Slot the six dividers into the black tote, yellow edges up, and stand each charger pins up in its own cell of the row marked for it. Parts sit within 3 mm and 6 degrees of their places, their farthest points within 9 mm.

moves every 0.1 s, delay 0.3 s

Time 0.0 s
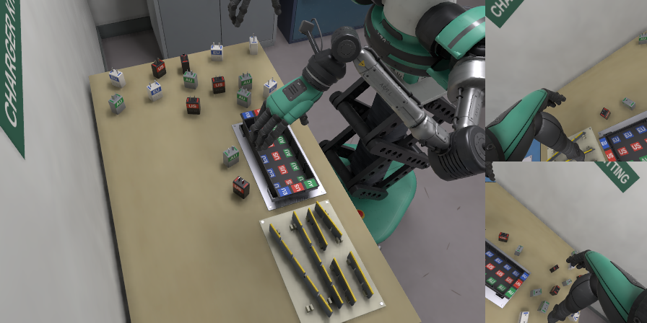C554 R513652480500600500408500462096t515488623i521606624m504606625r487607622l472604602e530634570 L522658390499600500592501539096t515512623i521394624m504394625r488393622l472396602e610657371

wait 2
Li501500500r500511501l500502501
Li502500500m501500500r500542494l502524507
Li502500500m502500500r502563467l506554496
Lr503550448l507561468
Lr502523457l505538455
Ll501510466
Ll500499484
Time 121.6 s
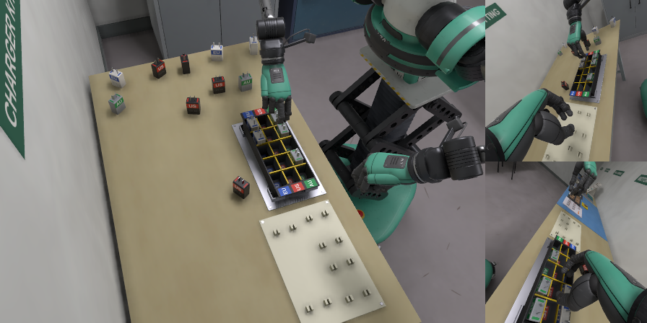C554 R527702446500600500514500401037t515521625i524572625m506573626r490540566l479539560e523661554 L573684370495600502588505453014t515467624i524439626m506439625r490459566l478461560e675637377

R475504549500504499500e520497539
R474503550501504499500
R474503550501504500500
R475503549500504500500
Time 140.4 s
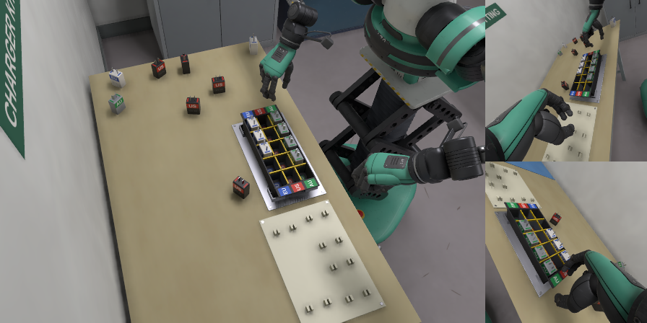C554 R529706468503600503429505430044t515517625i524577625m506576625r490540566l479539559e529653572 L573684370495600502588505453014t515467624i524439626m506439625r490459566l478461560e675637377

R488503552503483499500
R488503552503483499500
R488502552503483499500
R488502552503483499500
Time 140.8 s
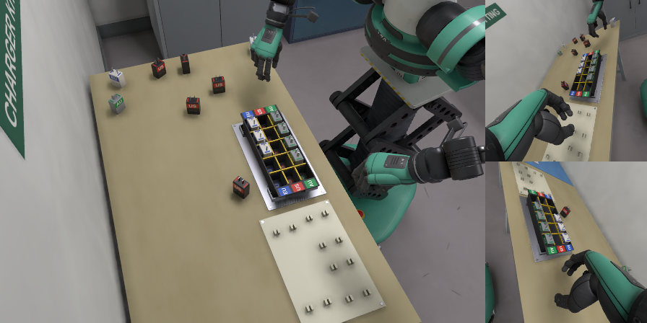C554 R524707491505600507449509414044t515517625i524577625m506576625r490540566l479539559e546652596 L573684370495600502588505453014t515467624i524439626m506439625r490459566l478461560e675637377

R488503552503483500500
R489504551503482500500
R489503550503482500500e517502508
R489503548503483500500
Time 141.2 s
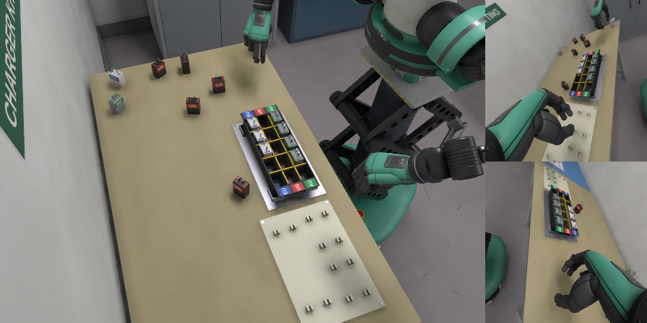C554 R519708514504599512472513405044t515517625i524577625m506576625r490540566l479539559e563651607 L573684370495600502588505453014t515467624i524439626m506439625r490459566l478461560e675637377

R491502541503487500500
R494502532502491500500
R496501518
hold
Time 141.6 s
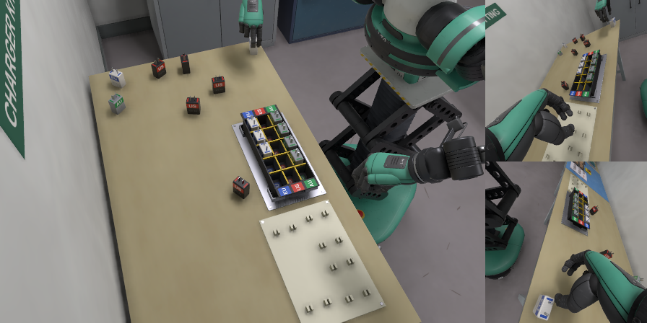C554 R513710539500599516500516401044t515517625i524577625m506576625r490540566l479539559e572651610 L573684370495600502588505453014t515467624i524439626m506439625r490459566l478461560e675637377

hold
R500500499501499500500
hold
hold
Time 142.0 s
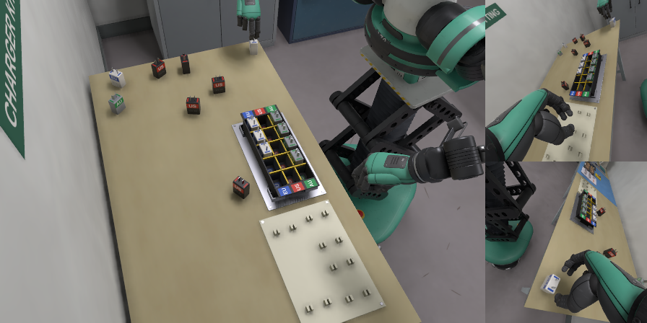C554 R512710548499598517508517402044t515517625i524577625m506576625r490540566l479539559e575651611 L573684370495600502588505453014t515467624i524439626m506439625r490459566l478461560e675637377

R503507500501502500500
R505514500501504500500
R504517500
R501517500t500504500i500497500m500497500
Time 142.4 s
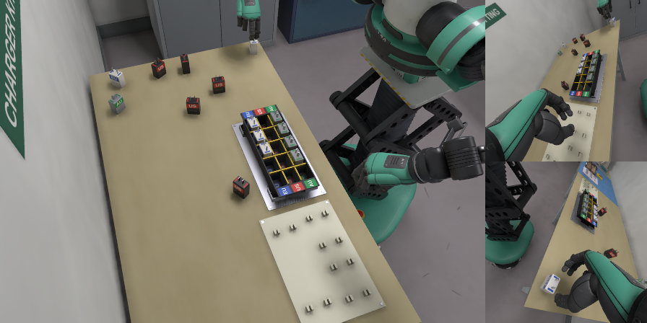C554 R512710547498598518509518402044t515517625i524577625m506576625r490540566l479539559e574651611 L573684370495600502588505453014t515467624i524439626m506439625r490459566l478461560e675637377

R500513500t500506500i500495500m500495500
R500508500t500506500i500495500
Rt500506500i500495500m500495500
Rt500505500i500495500m500495500
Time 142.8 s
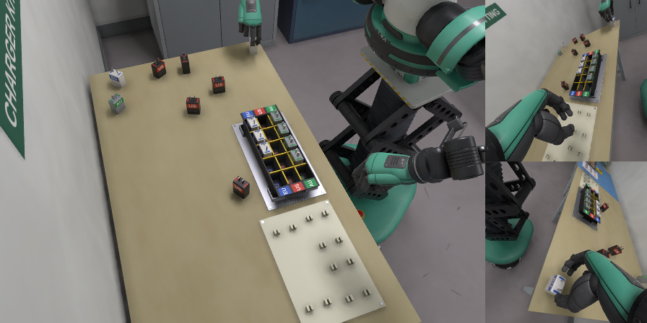C554 R513717547499598519506519402043t515518625i524576625m506576625r490540566l479539559e574651611 L573684370495600502588505453014t515467624i524439626m506439625r490459566l478461560e675637377

Rt500505500i500495500m500495500
Rt500503499i500499500m500499500
Rt501508498i499498499m500498499r500500499l500500499
Rt501512497i499496499m500496498r500500497l500500497
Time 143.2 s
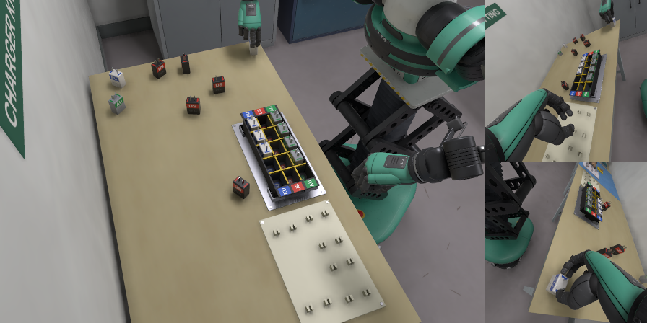C554 R513719547499598519506519402031t515524625i524570625m506570625r490540566l479539559e574651611 L573684370495600502588505453014t515467624i524439626m506439625r490459566l478461560e675637377

Rt501513497i499494499m500494498
Rr500500497l501500497
R500499499r500500497l501501498
R501492493l501501498
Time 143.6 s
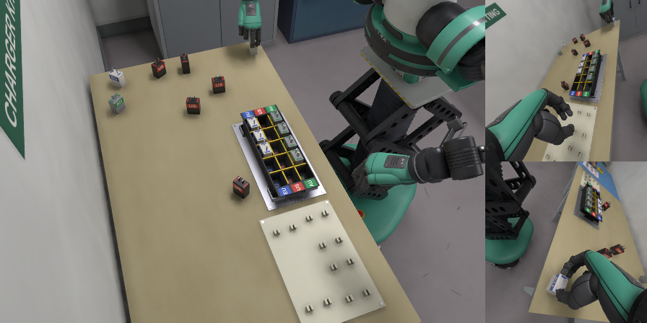C554 R513719547499598519506519402029t515525625i524569625m506570626r490540565l479539559e574651611 L573684370495600502588505453014t515467624i524439626m506439625r490459566l478461560e675637377

R501485485500499500500r500500497l500500498
R502483470500498500500
R504484456500498500500r500501497l500500498
R504485449500497500500
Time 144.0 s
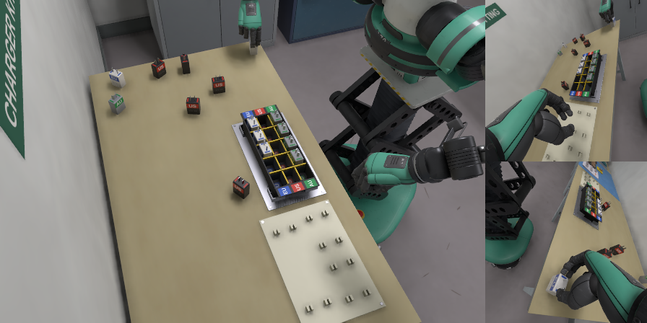C554 R513719547499598519506519402028t515526624i524569626m506569625r490540561l479540555e574651611 L573684370495600502588505453014t515467624i524439626m506439625r490459566l478461560e675637377

R504487447
R504488447499498500500r499501499l500501499
R505488447499497500500
R505488447500497500500e461496470
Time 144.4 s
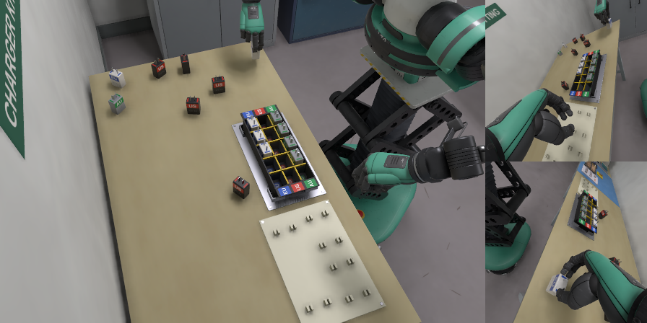C554 R514712532499598519508519402028t515526624i524569626m506569625r491540558l479540553e564651607 L573684370495600502588505453014t515467624i524439626m506439625r490459566l478461560e675637377

R505488447500497500500r500501499l500501499
R504488447499497500500
R505488447499498500500
R504488447499498500500
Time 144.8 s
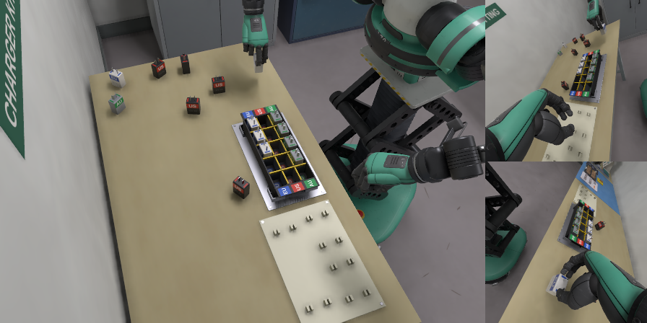C554 R516707509498598519512519403028t515526624i524569626m506569625r490541557l479541552e547651596 L573684370495600502588505453014t515467624i524439626m506439625r490459566l478461560e675637377

R504488447499497501500
R504489447499497501500e478493453
R505489447499497500500e482492451
R505488447499498500500e486493450
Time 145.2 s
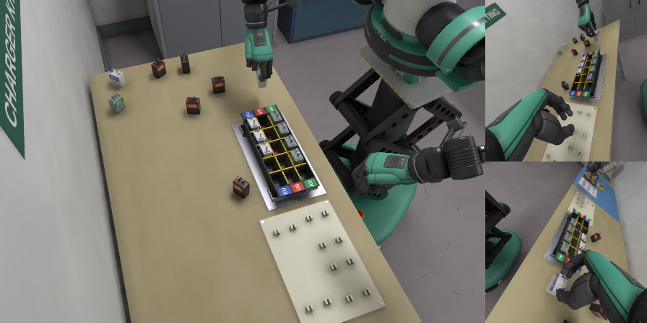C554 R518701486498598519516519403028t515526624i524569626m506569625r490542556l478542551e532650578 L573684370495600502588505453014t515467624i524439626m506439625r490459566l478461560e675637377

R504488447499498500500e490494449
R504489447499497501500e494494449
R504489447499497501500e498495447
R503492446499498501500e502497447
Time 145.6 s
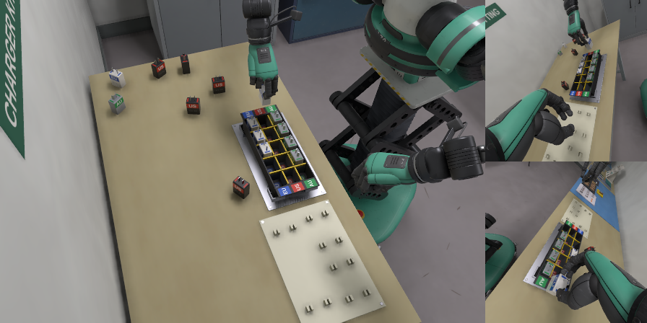C554 R520696462497598519520519404028t515526624i524569626m506569625r490542556l478542551e523647557 L573684370495600502588505453014t515467624i524439626m506439625r490459566l478461560e675637377

R503495446499498500500e506499446
R503502448499497500500e510503447
R503508452499497501500e514505451
R502515463499497501500e513508463
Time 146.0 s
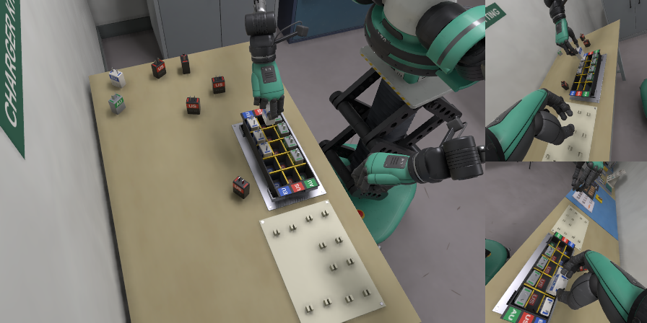C554 R522692436496598518524519405028t515526624i524569626m506569625r490542556l478542551e522644533 L573684370495600502588505453014t515467624i524439626m506439625r490459566l478461560e675637377

R501521477e509511476
R500522489499498501500e504512489
R499516496e502508496
R500510500
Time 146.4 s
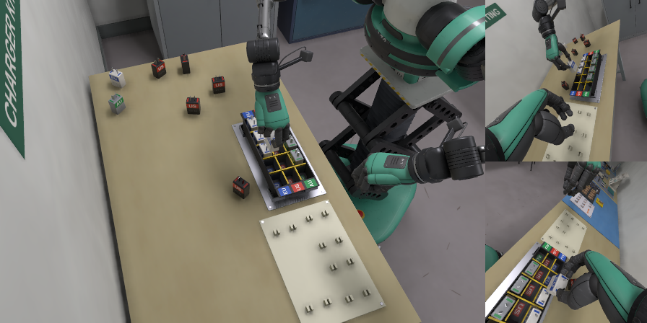C554 R523693417496598518528519406028t515526624i524569626m506569625r490542556l478542551e527646512 L573683370495600502588505453014t515467624i524439626m506439625r490459566l478461560e675637377

R500502500
hold
hold
R500506500499500499500
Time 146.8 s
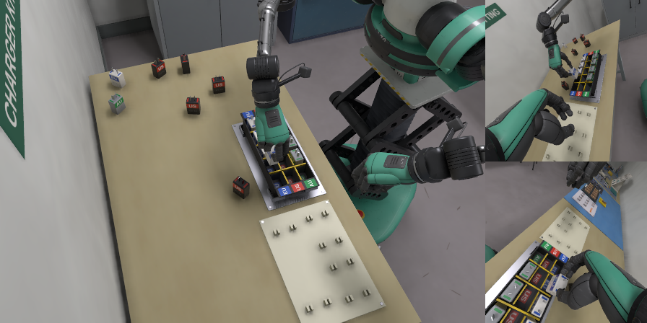C554 R523702412495598517530518406028t515526624i524569626m506569625r490542556l478542551e529650509 L573684370495600502588505453014t515467624i524439626m506439625r490459566l478461560e675636377

R501513500498501498500
R501519500
R500521501
R500521500
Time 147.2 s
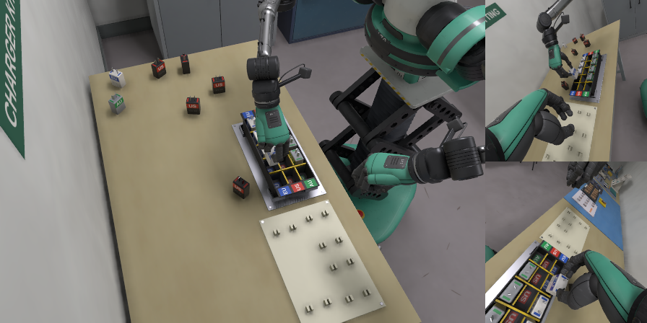C554 R523703412495598517530517406028t515526624i524569626m506569625r490542556l478542551e529651509 L573684370495600502588505453014t515467624i524439626m506439625r490459566l478461560e675636377

R499518500
R500514500
R500510500t500509498i500495498m500495498r500501500
R500506500t500503500i500498500m500498500
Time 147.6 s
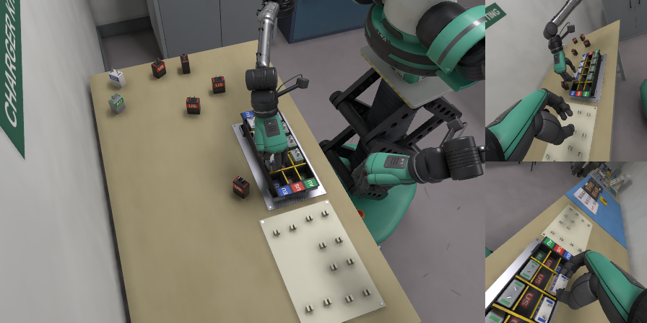C554 R524712412497599516529516406028t515526624i524569626m506569625r490542556l478542551e529656509 L573684370495600502588505453014t515467624i524439626m506439625r490459566l478461560e675636377

Rt500499500i500501500m500501500r500499500
R500501500t500499500i500502500m500502500r500499500
Rt500498500i500502500m500502500
Rt500498500i500503500m500502500
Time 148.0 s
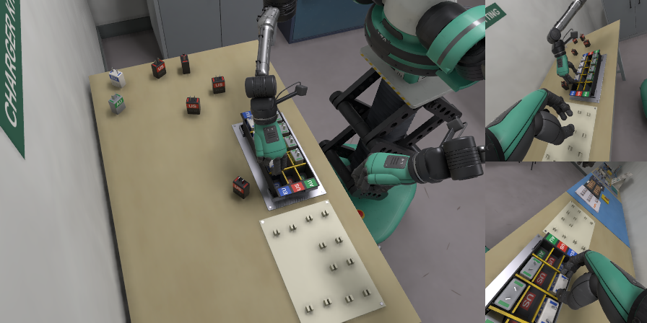C554 R523717412497599515529516406029t515525625i524569625m507569625r490543556l478542551e529658509 L573684370495600502588505453014t515467624i524439626m506439625r490459566l478461560e675636377

Rt500494500i500505500m500505500r500500501l500499501
Rt500493500m500503500r500498503
Rt500496500r500499506l501498505
R500496501l501499503
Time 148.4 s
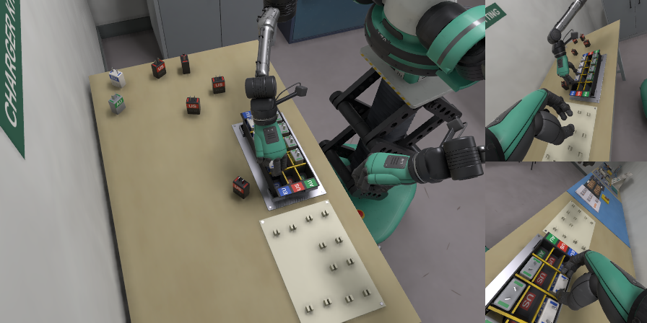C554 R523717412496599515529516406033t515523625i524571626m507572626r490542556l478542551e529659509 L573684370495600502588505453014t515467624i524439626m506439625r490459566l478461560e675636377

R500480501r500500503l501498504e498487501
R498463502t500499500i500501500m500502500r500500502l501499503e497479503
R492459513499501499500t500495500i500505500m500505500r500500502e492480514
R485466526499502499500r500500502l500500502
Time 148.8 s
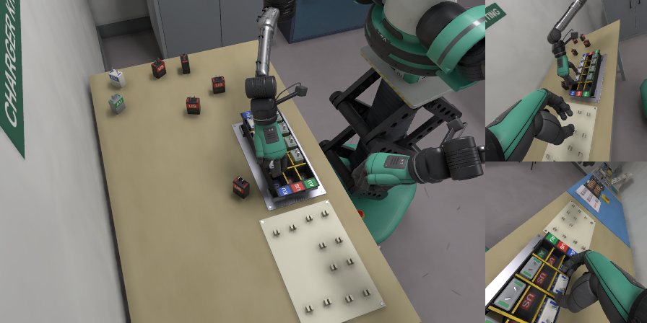C554 R523717412496599515529516406042t515518625i524576626m507575626r490540562l479540555e529658509 L573684370495600502588505453014t515467624i524439626m506439625r490459566l478461560e675636377

R476481537499503499500i500503500r500500502
R471494544498503499500r500500502l500500501
R470502547498503499500l500501501e490503546
R470504547499503499500e494502544
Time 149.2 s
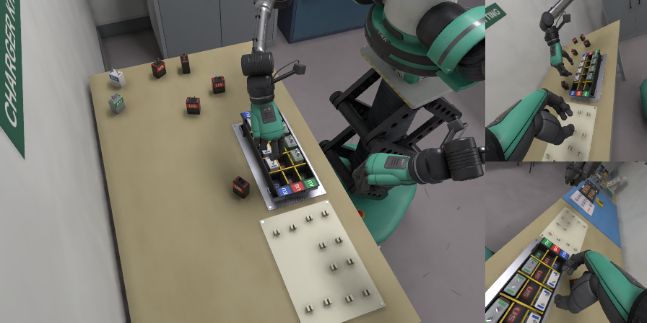C554 R520701417497599514528515405050t514514625i524579626m507579626r490540564l479539558e526651516 L573684370495600502588505453014t515467624i524439626m506439625r490459566l478461560e675637377

R471504547499502499500l500500501e497504542
R471504547499502500500e499505540
R471504547499503500500e502505539
R470503547499503499500e504505535
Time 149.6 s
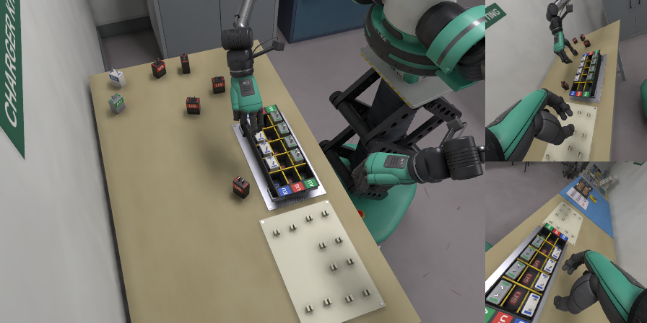C554 R507701437498599511524511404052t514513625i524580626m507580626r490540566l479539559e522651535 L573684370495600502588505453014t515467624i524439626m506439625r490459566l478461560e675636377

R470503546499503499500e505504531
R470504546499503499500e506504529
R470503546499502500500e507503527
R470503547498502500500e507503524
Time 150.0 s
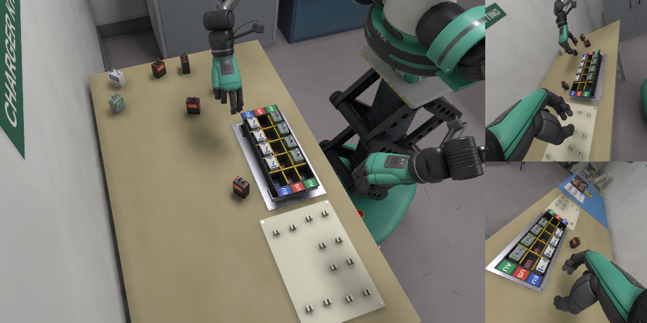C554 R495702457499600509520509402052t515513625i524580626m507580626r490540566l479539560e523654552 L573684370495600502588505453014t515467624i524439626m506439625r490459566l478461560e675636377

R470504547498503500500e507503521
R471504547499503500500e506502517
R471503546499503500500e505502514
R470504546499503500500e504502510
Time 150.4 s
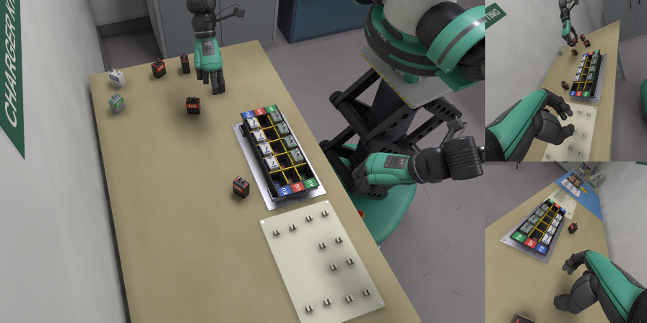C554 R483703475500600507517507402052t515513625i524580626m507580626r490540566l479539560e526655564 L573684370495600502588505453014t515467624i524439626m506439625r490459566l478461560e675637377

R470504546499502500500e503502506
R470504546499502500500e502503502
R471506546499503500500e499503498
R472508543499503500500e497502493
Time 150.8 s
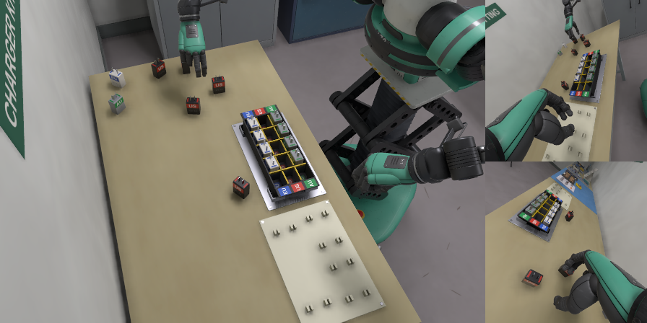C554 R471705495501600504512504401052t515513625i524580626m507580626r490540566l479539560e528656571 L573684370495600502588505453014t515467624i524439626m506439625r490459566l478461560e675637377

R477509536499502500500
R483511526
R491507514
hold
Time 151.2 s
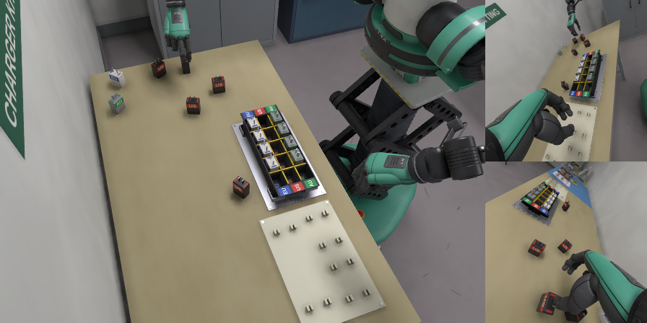C554 R456708517501600501508501400052t515513625i524580626m507580626r490540566l479539560e528657570 L573684370495600502588505453014t515467624i524439626m506439625r490459566l478461560e675637377

R500500500
hold
R501501499
R505507497500498500500
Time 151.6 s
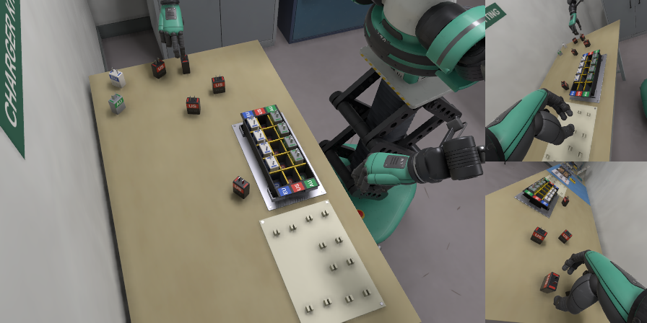C554 R452711524501600500508500400052t515513625i524580626m507580626r490540566l479539560e527659566 L573684370495600502588505453014t515467624i524439626m506439625r490459566l478461560e675637377

R508514495500496501500
R507517496
R503517499499498500500t500503500i500497500m500497500
R501513500t500505500i500495500m500495500
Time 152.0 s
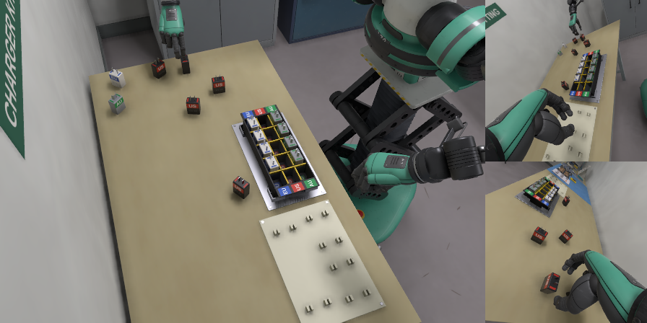C554 R453713524501600501509501400052t515513625i524580626m507580626r490540566l479539560e527659567 L573684370495600502588505453014t515467624i524439626m506439625r490459566l478461560e675637377

R500507499500500500500t500505500i500495500m500495500
R500503500t500505500i500494500m500494500
Rt500505500i500494500m500494500
Rt500505500i500494500m500494500
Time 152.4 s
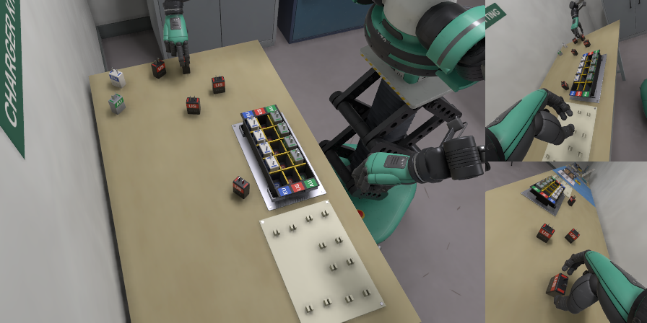C554 R454720523501600500512500401047t515515625i524578626m507577626r490540566l479539560e527662567 L573684370495600502588505453014t515467624i524439626m506439625r490459566l478461560e675637377

Rt500500499i500494500m500500499
Rt500505499i500498499m500498499
Rt501510498i499498499m499496498r500500498l500501498
Rt502515498i499496499m499494499r500500497l501500497
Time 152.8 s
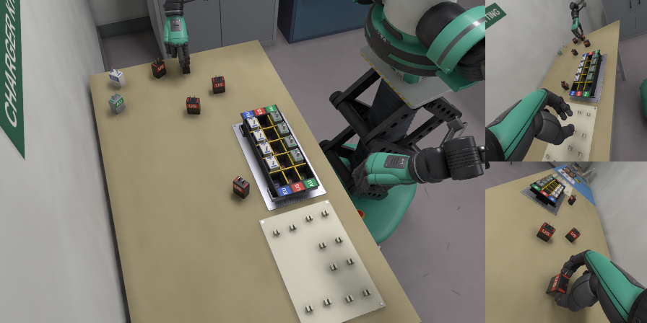C554 R454720523501600500512500401038t515519625i524571626m507572626r490540566l479539560e527663567 L573684370495600502588505453014t515467624i524439626m506439625r490459566l478461560e675637377

Rl501500497
R500497500t501512498i499494499m500493498r500500497l501501497
R501487499r500500497l501500497
R503475496500499500500t500511498l500500498
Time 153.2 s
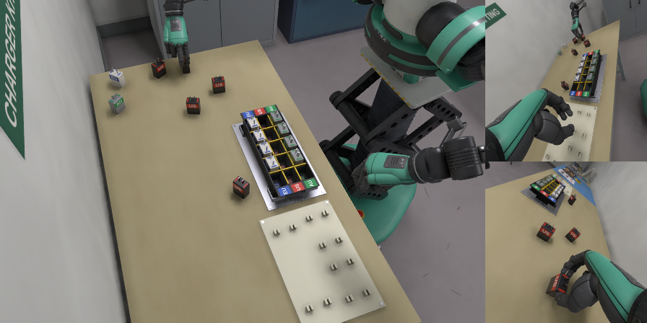C554 R454721523501600500512500401036t515520624i524571625m506572625r490540564l479539558e527663567 L573684370495600502588505453014t515467624i524439626m506439625r490459566l478461560e675637377

R511467488r500500497l500500498e504485513
R520463479500499500500
R528468471499498500500r500501497l500501498
R533476465
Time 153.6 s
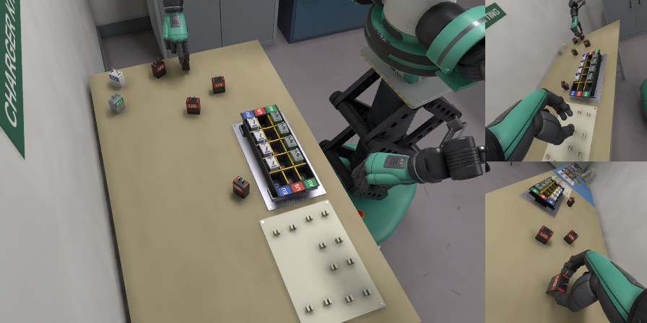C554 R455715522501600500512500401036t515520624i523571626m506572625r491540561l479539555e528661568 L573684370495600502588505453014t515467624i524439626m506439625r490459566l478461560e675637377

R535483462500498499500
R537487462500498499500t499512498r499501498l500501499e503495507
R538491461499498500500e502494505
R538493461499498500500
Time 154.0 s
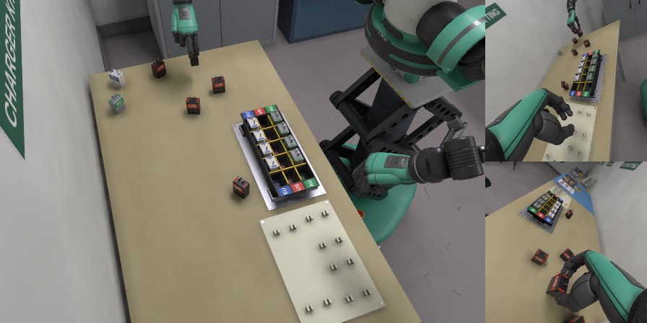C554 R466702510500600500514500401036t515520624i523571626m506571625r491541558l479540552e531656576 L573684370495600502588505453014t515467624i524439626m506439625r490459566l478461560e675636377

R537494460
R537495460499498500500r500502499l500501499
R537495460
R538495460500498499500e493497486
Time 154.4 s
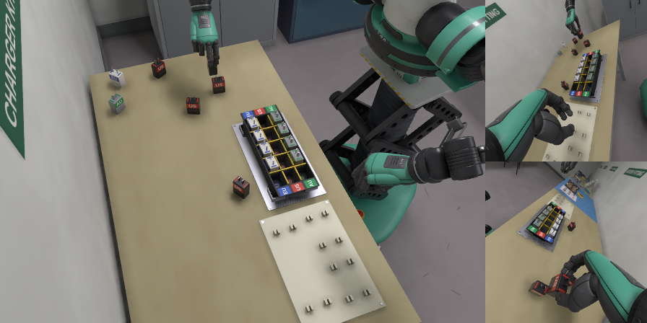C554 R480698496500600500517500401036t514520625i523571626m506572625r490542556l478541551e532654578 L573684370495600502588505453014t515467624i524439626m506439625r490459566l478461560e675637377

R538496461500498499500e492495484
R537498461499498500500
R537502461
R535505463499498500500
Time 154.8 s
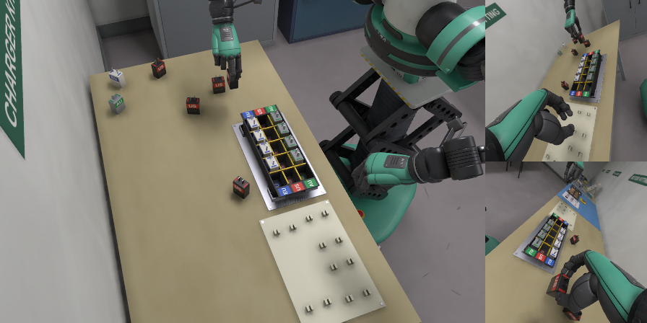C554 R498696476500600500520500402036t514520625i523570626m506572625r490543555l478542551e529654573 L573684370495600502588505453014t515467624i524439626m506439625r490459566l478461560e675637377

R529510470
R522514478500498500500e496502485
R513516488e498502491
R506514494
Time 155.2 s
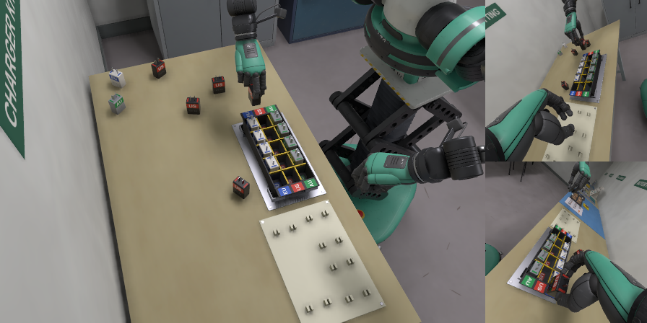C554 R512696461500600500522500402036t514520625i523570626m506572625r490543555l478542551e525654564 L573684370495600502588505453014t515467624i524439626m506439625r490459566l478461560e675637377

R502510499
R500503500
hold
hold
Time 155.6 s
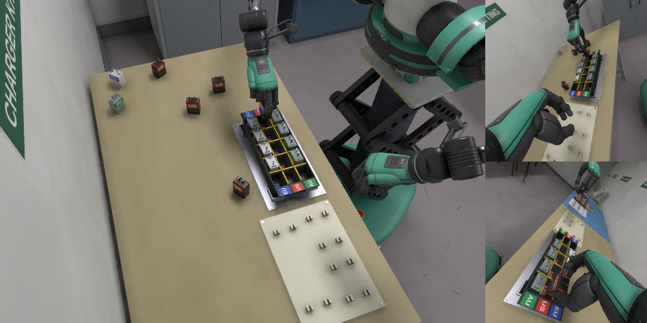C554 R520703453500600500524500403036t514520625i523570626m506572625r490543555l478542551e524655559 L573684370495600502588505453014t515467624i524439626m506439625r490459566l478461560e675636377

R500505499
R499512498500499499500
R499518499
R499520500
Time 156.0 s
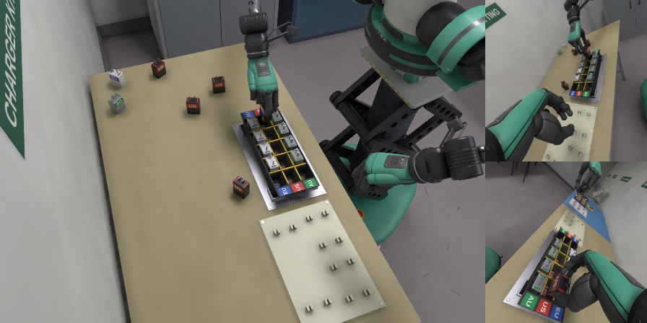C554 R520704452500600500524500403036t514520625i523570626m506572625r490543555l478542551e524655559 L573684370495600502588505453014t515467624i524439626m506439625r490459566l478461560e675636377

R500520501
R500518501
R500515501
R500510501t501509499i500496499m500495499
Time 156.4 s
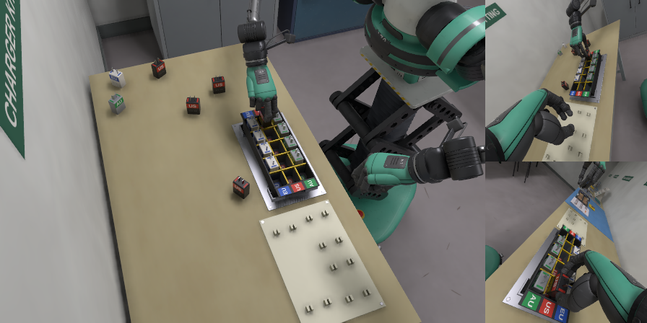C554 R520711452501600500525500403036t514520625i523570626m506572625r490543555l478542551e524659558 L573684370495600502588505453014t515467624i524439626m506439625r490459566l478461560e675636377

R500506500t500503500i500499500m500498500
R500503500t500499500i500501500m500501500
Rt500499500i500502500m500501500
Rt500498500i500502500m500502500
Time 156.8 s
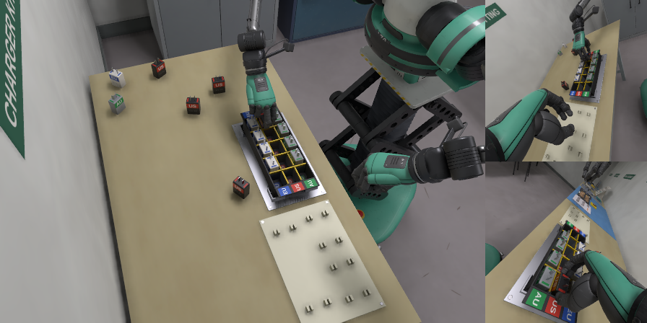C554 R519718452501600500525500403036t514520625i523570626m506572625r490543555l478542551e524662558 L573684370495600502588505453014t515467624i524439626m506439625r490459566l478461560e675636377

Rt500498500i500502500m500502500
Rt500494500i500506500m500506500r500499501l500499501
Rt501493500i500506500r500499502l501497503
Rm500503500r500498506l501497505
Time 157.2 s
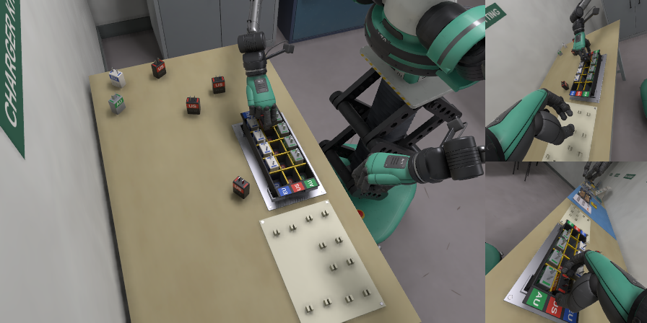C554 R519718452501600500525500403039t514519625i524573626m506574626r490543555l478542551e524662558 L573684370495600502588505453014t515467624i524439626m506439625r490459566l478461560e675636377

R500498500r500499504l501498506
R500491500r500499506e499493501
R500483500500502500500t501504500i500497500m500496500r500499506l500500504
R498478502501508500500t500506500i500496500
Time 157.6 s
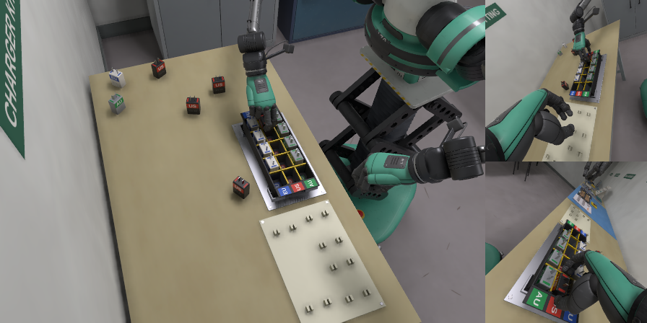C554 R519718452501600500525500403051t514513625i524579626m506579626r490542558l479540553e524662558 L573684370495600502588505453014t515467624i524439626m506439625r490459566l478461560e675636377

R496477505501514500500
R493479510502517500500t500502500m500498500
R489483514503518500500t500506499i500496499m500496499r500500499l501500499
R486488516503518500500t500501500i500499500m500499500r500500499l501500500
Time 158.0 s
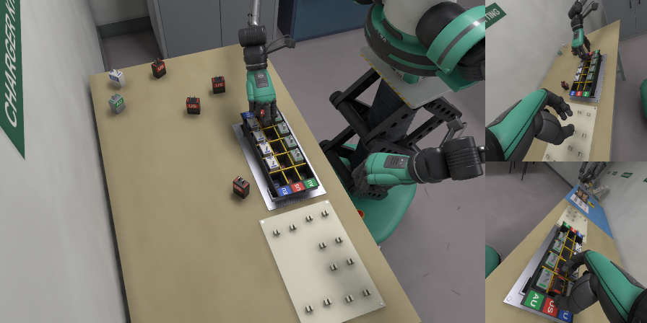C554 R519714452500600500522500403048t515514625i524577626m506577626r490540565l479539559e524658559 L573684370495600502588505453014t515467624i524439626m506439625r490459566l478461560e675637377

R485493518502518500500t500501500m500501500r499500500
R485496519502517500500r500500501l500500501e505492515
R484498520503517500500e505492513
R484499520503518499500
